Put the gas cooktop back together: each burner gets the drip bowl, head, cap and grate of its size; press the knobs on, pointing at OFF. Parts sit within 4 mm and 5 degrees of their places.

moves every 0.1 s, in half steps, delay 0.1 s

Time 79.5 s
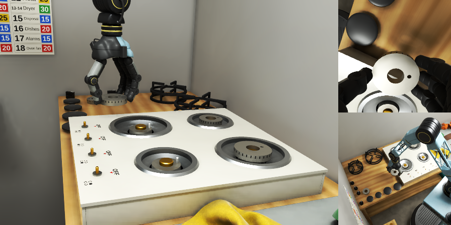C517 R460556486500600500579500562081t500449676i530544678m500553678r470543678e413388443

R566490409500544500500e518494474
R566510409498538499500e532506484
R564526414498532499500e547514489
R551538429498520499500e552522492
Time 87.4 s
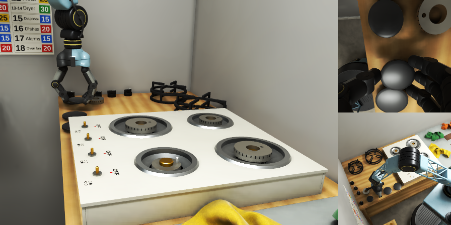C517 R420571535501600500598499522057t500464675i530530677m500544678r470532677e384405477

R596460447t500519495i500496499
R599468445r500493499
R601474444
R603478444e551490473
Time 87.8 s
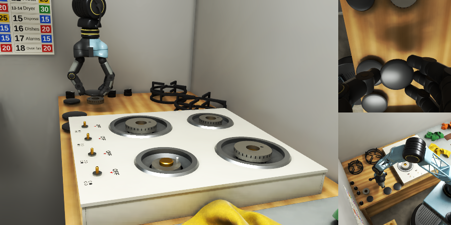C517 R439562525501600501597499522057t500464675i530530677m500543678r470531677e395400469

R603484444e552494478
R603486446e555496476
R603488444e557500475
R603490444
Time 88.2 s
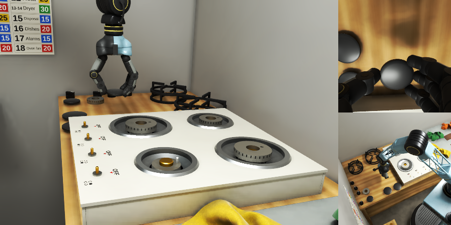C517 R461559513501600500598499522057t500464675i530530677m500543678r470531677e407400464

R603490444
R603492444
R603496444
R603498444501500498500
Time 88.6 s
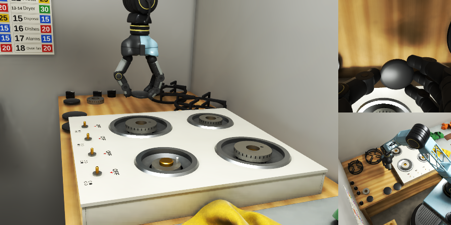C517 R482558502501600500598499522057t500464675i530530677m500543678r470531677e419401459

R601498444
R603498444
R603500444
R603504444
